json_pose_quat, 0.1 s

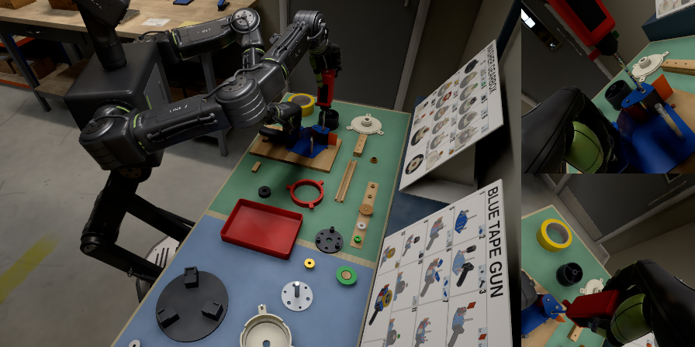R 582 102 266, 22 -12 -97, 34 94 -4, 35, tips 23 21 124, 21 72 126, 4 70 125, -13 69 122, -27 86 110. L 502 115 81, 26 24 -94, -67 -66 -35, 0, tips 21 -44 80, 17 -50 125, 6 -43 75, -10 -40 66, -22 -39 60. Base. Camera 403 -824 799, -3 71 -70, 100 -3 -7
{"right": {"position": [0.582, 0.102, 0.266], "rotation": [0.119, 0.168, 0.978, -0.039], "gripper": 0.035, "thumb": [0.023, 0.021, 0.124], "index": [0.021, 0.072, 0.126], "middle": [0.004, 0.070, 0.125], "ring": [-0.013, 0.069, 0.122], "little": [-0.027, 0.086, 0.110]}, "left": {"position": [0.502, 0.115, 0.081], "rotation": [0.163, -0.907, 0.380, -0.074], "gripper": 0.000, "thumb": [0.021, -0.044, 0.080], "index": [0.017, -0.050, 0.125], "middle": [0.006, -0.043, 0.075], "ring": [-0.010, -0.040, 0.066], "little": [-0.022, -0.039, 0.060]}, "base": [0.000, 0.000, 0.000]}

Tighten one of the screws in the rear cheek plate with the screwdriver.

{"right": {"position": [0.581, 0.102, 0.269], "rotation": [0.119, 0.125, 0.984, -0.034], "gripper": 0.019, "thumb": [0.029, 0.066, 0.104], "index": [0.020, 0.045, 0.117], "middle": [0.004, 0.058, 0.120], "ring": [-0.013, 0.064, 0.120], "little": [-0.028, 0.087, 0.110]}, "left": {"position": [0.501, 0.116, 0.075], "rotation": [0.161, -0.907, 0.382, -0.070], "index": [0.016, -0.055, 0.126], "ring": [-0.010, -0.040, 0.067]}}
